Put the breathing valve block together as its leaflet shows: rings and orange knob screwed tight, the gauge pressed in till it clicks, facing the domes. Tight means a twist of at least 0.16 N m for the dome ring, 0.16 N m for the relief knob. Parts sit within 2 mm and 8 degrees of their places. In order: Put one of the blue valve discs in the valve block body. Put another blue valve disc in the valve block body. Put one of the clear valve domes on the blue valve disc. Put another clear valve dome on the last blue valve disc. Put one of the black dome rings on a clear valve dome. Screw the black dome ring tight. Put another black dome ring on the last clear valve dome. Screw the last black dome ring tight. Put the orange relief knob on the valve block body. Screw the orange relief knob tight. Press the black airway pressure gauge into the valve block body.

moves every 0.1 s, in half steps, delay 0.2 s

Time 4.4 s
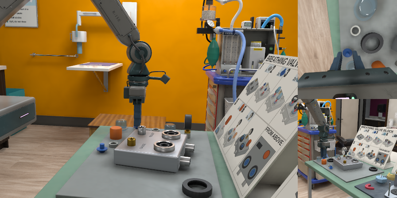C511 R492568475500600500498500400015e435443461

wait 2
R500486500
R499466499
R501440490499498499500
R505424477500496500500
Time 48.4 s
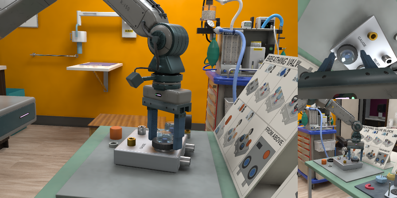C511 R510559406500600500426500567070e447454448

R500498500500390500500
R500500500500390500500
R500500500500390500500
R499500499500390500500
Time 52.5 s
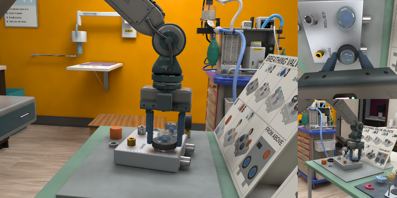C511 R510559407500600500596500471057e439449414

R500500500500616500500
R500500500500614500500
R499500501500614500500
R499500501500614500500
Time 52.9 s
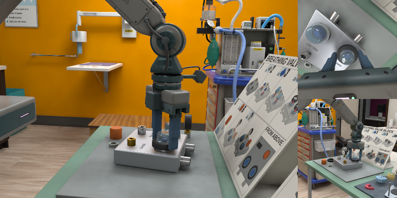C511 R510559407500600500542500409057e441448421

R499500501500614500500
R499500501500614500500
R499500501500614500500
R499500501500614500500e510510545
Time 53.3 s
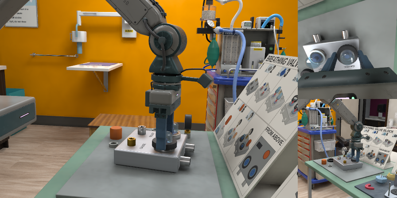C511 R510559407500600500461500408057e443448429

R499500501500614500500
R499500501500614500500
R499500501501614501500
R499500501501614501500
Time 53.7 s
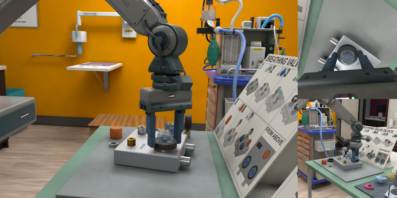C511 R510559406500600500406500467057e445450437

R499500501500614500500
R500500500500614500500
R500500500500614500500
R500500500500614500500
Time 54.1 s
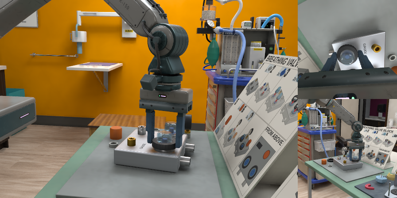C511 R510559406500600500412500547057e447453445

R500500500500616500500
R500500500500616500500
R500500500501614501500
R500500500501610501500
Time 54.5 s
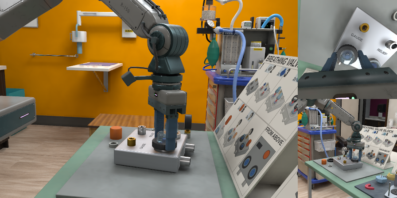C511 R510559406500600500477500597057e449456452

R500500500500594500500
R500500500500572500513
R500500500500542500500e505514515
R500500500500518500500
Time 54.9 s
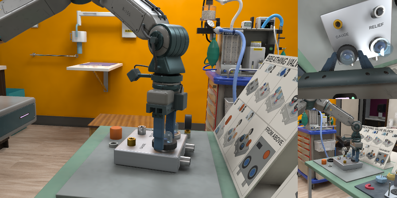C511 R510559406500600500548500588057e450461458

hold
hold
hold
hold
R500500500500454500500
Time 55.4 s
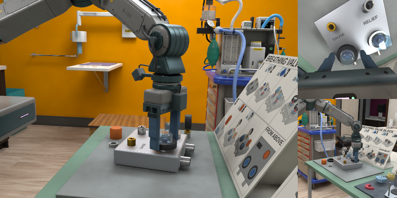C511 R510559406500600500559500581070e451463460

R500500500500406500500
R500498500500386500500
R500498500500386500500
R500498500500386500500
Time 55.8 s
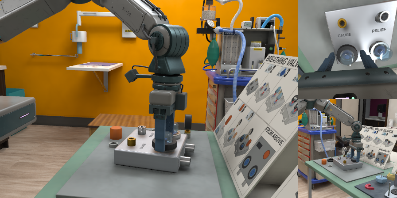C511 R510559406500600500520500598070e450461457

R500500500500386500500
R500500500501386499500
R500500500500386500500
R499498499500386500500
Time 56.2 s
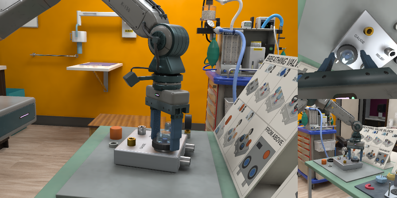C511 R510559407500600500441500581070e448456451

R500500500500386500500
R500500500500386500500
R500500500500386500500
R500498500500384500500
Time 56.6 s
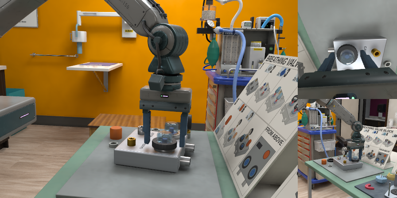C511 R510559407500600500401500510070e446452443

R500498500500386500500
R500500500500386500500e495494470
R500500500500386500500
R500500500500386500500
